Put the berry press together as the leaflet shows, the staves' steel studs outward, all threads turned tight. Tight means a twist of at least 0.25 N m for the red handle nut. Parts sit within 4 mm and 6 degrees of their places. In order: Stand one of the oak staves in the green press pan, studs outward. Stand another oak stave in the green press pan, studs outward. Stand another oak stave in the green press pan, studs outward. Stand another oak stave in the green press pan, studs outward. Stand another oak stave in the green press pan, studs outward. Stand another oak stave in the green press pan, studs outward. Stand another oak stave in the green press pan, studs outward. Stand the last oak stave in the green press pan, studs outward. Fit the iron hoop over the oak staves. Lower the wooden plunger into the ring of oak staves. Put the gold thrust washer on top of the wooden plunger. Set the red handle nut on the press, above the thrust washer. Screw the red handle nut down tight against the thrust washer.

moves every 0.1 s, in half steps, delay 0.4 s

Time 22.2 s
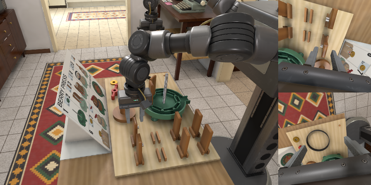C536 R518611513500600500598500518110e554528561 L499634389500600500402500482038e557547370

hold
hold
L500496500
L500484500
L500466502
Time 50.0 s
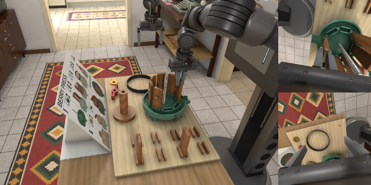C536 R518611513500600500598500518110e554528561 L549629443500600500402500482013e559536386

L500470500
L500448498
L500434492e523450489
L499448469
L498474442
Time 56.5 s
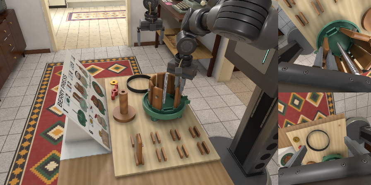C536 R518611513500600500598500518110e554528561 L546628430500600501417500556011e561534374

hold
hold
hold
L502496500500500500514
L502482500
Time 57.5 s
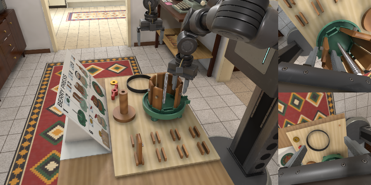C536 R518611513500600500598500518110e554528561 L547628431500600500417500556038e561533376

L441496415500470500500e511500447
L432502401500464500500e508510444
L427502394500462500500e507514446
L427502395500464500500
L429502396500462500500
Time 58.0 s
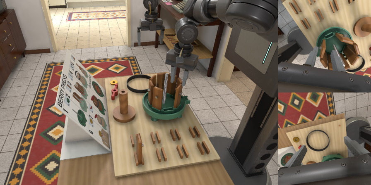C536 R518611513500600500598500518110e554528561 L541615423500600500413500549038e566526369

L427502395500462500500
L427506395498464501500
L430514400498464501500
L441538415500468502500
L453562433500476502500
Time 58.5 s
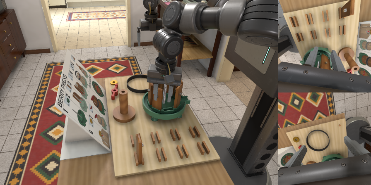C536 R518611513500600500598500518110e554528561 L522616396500600501401500516038e568530356

L468560455498484500500
L481542477498492500500
L494520492500496502500
hold
hold
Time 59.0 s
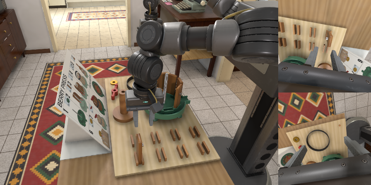C536 R518611513500600500598500518110e554528561 L505623371500600501401500486038e564540354

hold
L498528501
L500552502e492526500
L502550500
L500532500500500500462
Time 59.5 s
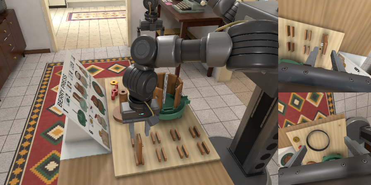C536 R518611513500600500598500518110e554528561 L503629368500600500402500482038e562544354

L500514500
hold
hold
hold
hold
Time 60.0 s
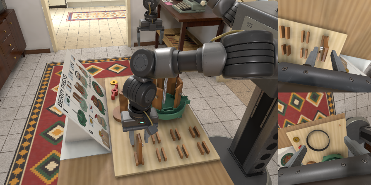C536 R518611513500600500598500518110e554528561 L503638368500600500402500482036e561549354

L500496500
L500482500
L502462500
L505436505500504500500
L511418513500512500500
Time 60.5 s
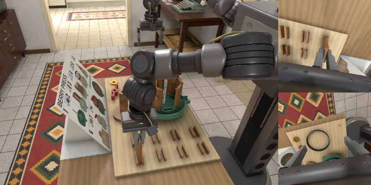C536 R518611513500600500598500518110e554528561 L503639368500600500402500482011e561550354

L528434536500532502500
L545462559498554501500
L563484579497574503500e522454495
L574494594499588504500e520456501
L580498600498592501500
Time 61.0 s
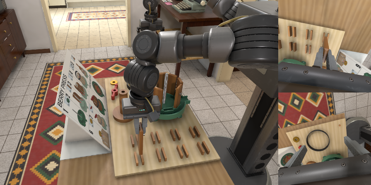C536 R518611513500600500598500518110e554528561 L505624370499600500401499488011e563541354

L582500603498594501500
L578500604496594501500
L569500605495592503500
L549502601496580501500e492478568
L527502591496564501500e491484572
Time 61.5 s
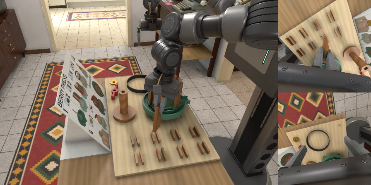C536 R518611513500600500598500518110e554528561 L523621393496600499420498559011e569530354

L514504569498538500500e490494557
L507506545
L503504521
hold
hold
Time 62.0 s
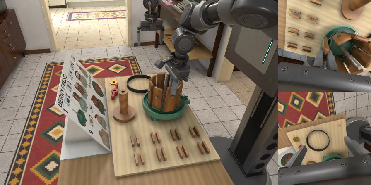C536 R518611513500600500598500518110e554528561 L537621420493600498480501598011e567523370

hold
L500508500501500502500
L502516500
L502514500
L500508500
